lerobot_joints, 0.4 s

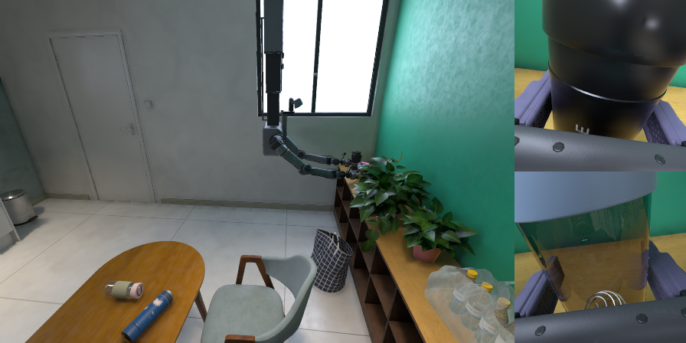R joints 44 3 -38 42 19 2 -150, 835 -124 107, 99 12 0, 12 -99 -1, 86. L joints 40 -12 9 46 -6 3 165, 840 123 125, 99 -13 0, -13 -99 0, 88. Torso joints 198. Base. Camera 114 -2294 1018, -11 92 -38, 99 11 -2
{"right_j1.pos": 43.8, "right_j2.pos": 3.0, "right_j3.pos": -37.9, "right_j4.pos": 41.5, "right_j5.pos": 18.5, "right_j6.pos": 2.4, "right_j7.pos": -150.1, "right_grip.pos": 92, "left_j1.pos": 40.0, "left_j2.pos": -12.1, "left_j3.pos": 8.6, "left_j4.pos": 45.5, "left_j5.pos": -5.9, "left_j6.pos": 3.4, "left_j7.pos": 165.0, "left_grip.pos": 93, "t1.pos": 197.9, "forward.pos": 0.0, "left.pos": 0.0, "turn_left.pos": 0.0}

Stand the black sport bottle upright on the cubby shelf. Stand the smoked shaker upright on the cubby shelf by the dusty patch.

{"right_j1.pos": 44.1, "right_j2.pos": 2.3, "right_j3.pos": -37.8, "right_j4.pos": 39.4, "right_j5.pos": 18.7, "right_j6.pos": 3.8, "right_j7.pos": -149.8, "right_grip.pos": 81, "left_j1.pos": 40.7, "left_j2.pos": -13.3, "left_j3.pos": 12.8, "left_j4.pos": 43.8, "left_j5.pos": -8.1, "left_j6.pos": 4.3, "left_j7.pos": 161.0, "left_grip.pos": 83, "t1.pos": 197.7, "forward.pos": 0.1, "left.pos": 0.0, "turn_left.pos": 0.0}
